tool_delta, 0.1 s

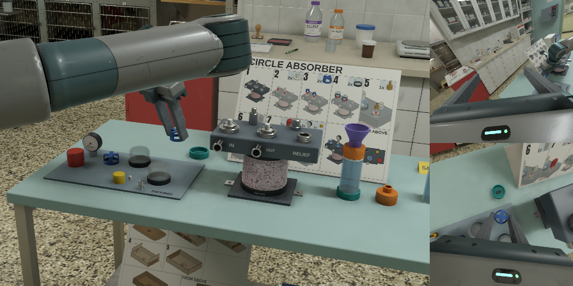R -84 472 1249, 26 93 27, 73 -1 -69, 39. L -519 132 1316, 81 20 55, 53 17 -83, 128. Base. Camera 575, 1 37 93, 100 -3 0

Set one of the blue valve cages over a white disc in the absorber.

R529533447505500488498 L500500500500500500500 B500500500
